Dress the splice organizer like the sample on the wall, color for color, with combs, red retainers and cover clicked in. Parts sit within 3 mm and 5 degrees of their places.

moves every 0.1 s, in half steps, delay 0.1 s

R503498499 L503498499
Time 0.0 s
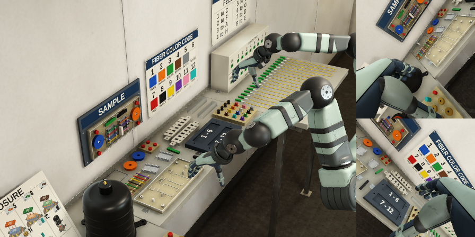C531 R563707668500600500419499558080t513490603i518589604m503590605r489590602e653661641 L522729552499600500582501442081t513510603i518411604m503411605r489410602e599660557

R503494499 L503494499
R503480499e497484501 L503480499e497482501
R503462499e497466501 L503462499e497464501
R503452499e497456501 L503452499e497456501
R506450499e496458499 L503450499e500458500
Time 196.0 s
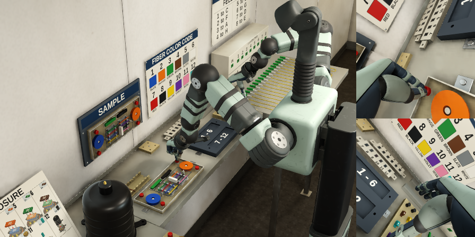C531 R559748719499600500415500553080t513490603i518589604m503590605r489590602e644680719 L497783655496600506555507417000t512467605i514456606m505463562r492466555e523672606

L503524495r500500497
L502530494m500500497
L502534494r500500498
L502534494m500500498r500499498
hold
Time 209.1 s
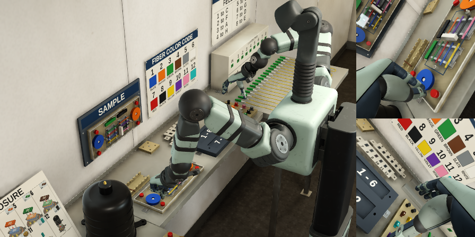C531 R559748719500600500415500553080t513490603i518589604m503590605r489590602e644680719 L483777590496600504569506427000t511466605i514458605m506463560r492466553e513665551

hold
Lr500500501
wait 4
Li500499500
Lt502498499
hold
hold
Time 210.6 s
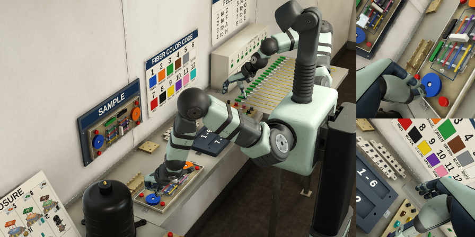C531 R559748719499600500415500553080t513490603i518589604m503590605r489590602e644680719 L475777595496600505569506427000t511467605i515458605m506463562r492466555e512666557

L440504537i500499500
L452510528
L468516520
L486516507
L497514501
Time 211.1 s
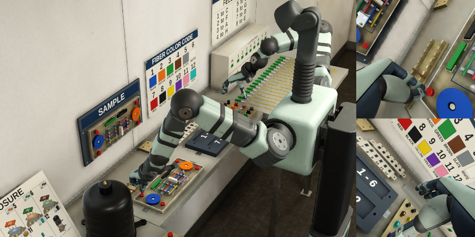C531 R559748719500600500415500553080t513490603i518589604m503590605r489590602e644680719 L464780603496600505569506427000t511467605i515458605m506463562r492466555e507672563

L501512498
L503510499
L503512499
L504514498
L502516497t502493498i501505498r500500499
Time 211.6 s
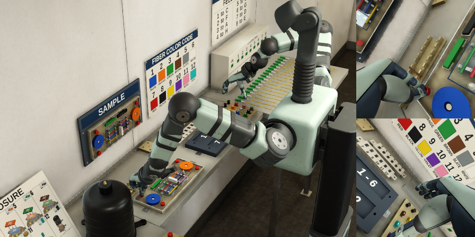C531 R559748719499600500415500553080t513490603i518589604m503590605r489590602e644680719 L464783603496600505569507427000t510466605i515458605m506463562r492466555e506674563

L503522495t502492498i501506498m500500498r500500498
L503528495m500500497
L503532495t503491498r500500498
L503532495i501506498m500500497r500500498
Lr500500498
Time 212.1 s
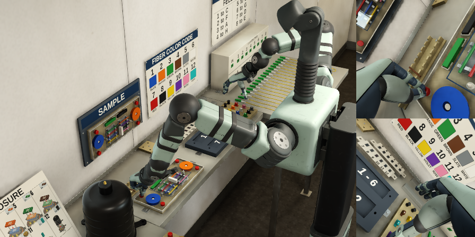C531 R560748719499600500415499553080t513490603i518589604m503590605r489590602e643680719 L464784603494600506569508428000t510466605i515458605m506463559r492466552e505675564

Lt503491498i500507497m500500498r500500498
L503530495
L502518494
L499506494
L498490496
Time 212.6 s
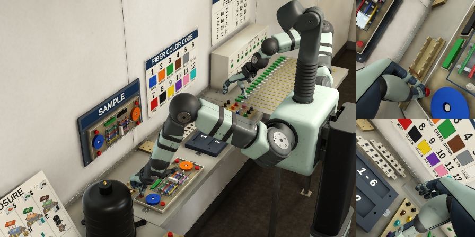C531 R560748719499600500415500553080t513490603i518589604m503590605r489590602e643680719 L464783603495600505568507427000t509467605i514458605m506463557r492466551e505675564

L501476496
L501468498r500499499
L504470498t504493498i501504499r500499500
L504478498
L501488498i501504499r500500501
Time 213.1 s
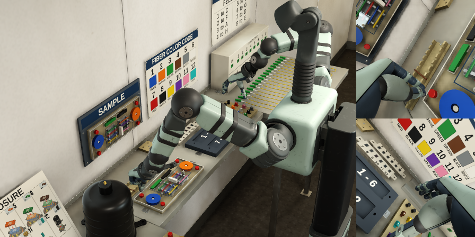C531 R560748719499600500415499553080t513490603i518589604m503590605r489590602e644680719 L464777603496600505569507427000t510465605i514457605m506463557r492465550e509669563

L501496498t503496499i500503499m500500501r500501502
Lm500500502r500501502
Lm500500503r500501502
Lr500500502
Lt503496498i501502499m500500502
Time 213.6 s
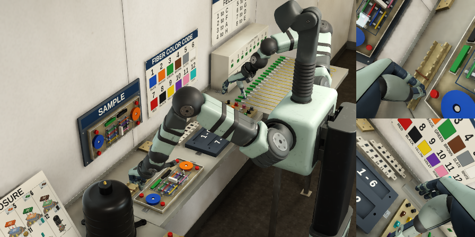C531 R559748719500600500415500553080t513490603i518589604m503590605r489590602e644680719 L464777602496600505569506427000t510465605i514458605m506464559r492466553e509669563

hold
Lt502497499i500501500
Lt502498499i500498500m500500501r500500501
hold
Lt502495499i500501500
Lt502496499
Lt502495499
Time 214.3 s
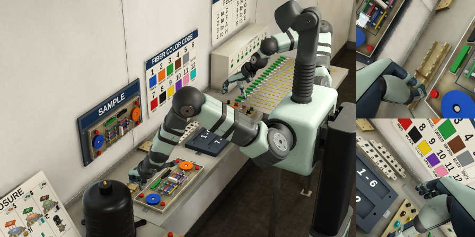C531 R559748719500600500415500553080t513490603i518589604m503590605r489590602e644680719 L464777603496600505569506427000t510466605i515458605m506464561r492466555e509669563

L501498498t502499499i500498500
L501494498t502511501i499486502
L506488499t502525500i499473501m500500501r500500501
L510486499t501528500i499471500
L520484499500502500500
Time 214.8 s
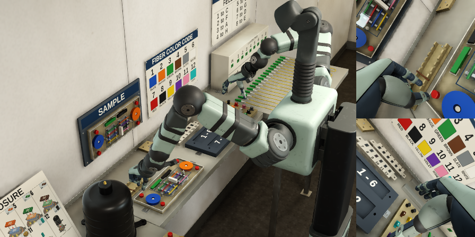C531 R559748719500600500415500553080t513490603i518589604m503590605r489590602e644680719 L465775603496600505569506427023t512485605i513436607m506464562r492466555e510667563

L529484500500506500500
L536484500500508500500
L536484500498508499500i499500500
L536484500498508499500
L536484500498508499500t501499500
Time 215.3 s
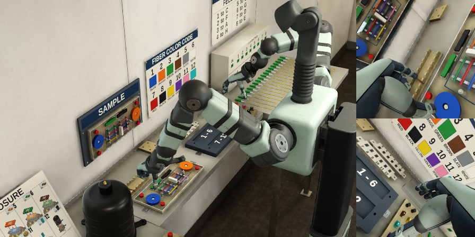C531 R559748719500600500415500553080t513490603i518589604m503590605r489590602e644680719 L474771603496600504564505423038t512495604i513427606m506464562r492466555e515662561

L536484500498510499500
L536484500498510499500
L536484500498510499500
L536484500498510499500
L536484500498510499500
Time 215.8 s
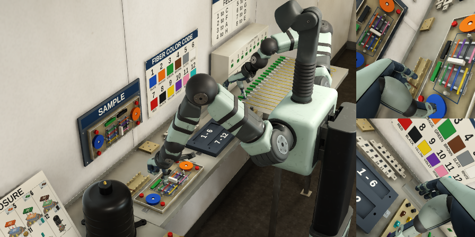C531 R559748719500600500415500553080t513490603i518589604m503590605r489590602e644680719 L483767603498600503556504418037t513494604i512427606m506464562r492466555e520657561

L536484500498510499500
L536484500498508499500
L536484500498508499500
L534484499498506499500
L530486498501506498500
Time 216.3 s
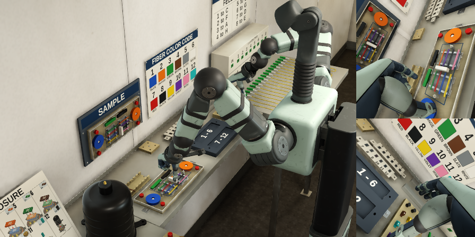C531 R559748719500600500415500553080t513490603i518589604m503590605r489590602e644680719 L493762604498600501550502413037t513494604i512427606m506464562r492466555e526652560

L523490498501504498500
L516494498
L510496499
L506498499500502500500
hold
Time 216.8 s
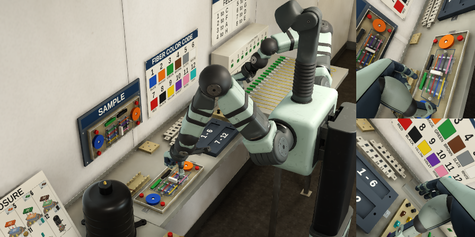C531 R559748719500600500415500553080t513490603i518589604m503590605r489590602e644680719 L496761604499600501548502412037t513494604i512427606m506464562r492466555e528651559

hold
hold
hold
hold
hold
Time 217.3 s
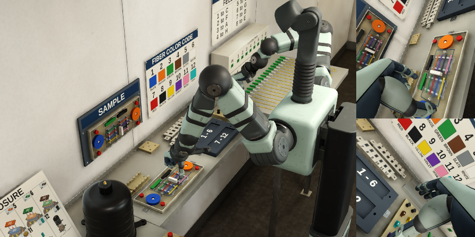C531 R559748719500600500415500553080t513490603i518589604m503590605r489590602e644680719 L496761604499600501548502412037t513494604i512427606m506464562r492466555e528651559

hold
hold
hold
hold
hold
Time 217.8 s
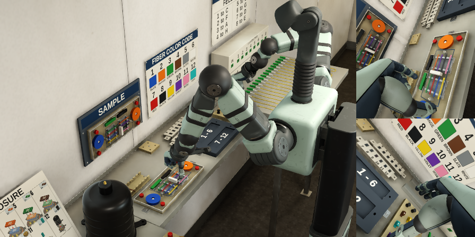C531 R559748719499600500415500553080t513490603i518589604m503590605r489590602e644680719 L496761604499600501548502412037t513494604i512427606m506464562r492466555e528651559

done
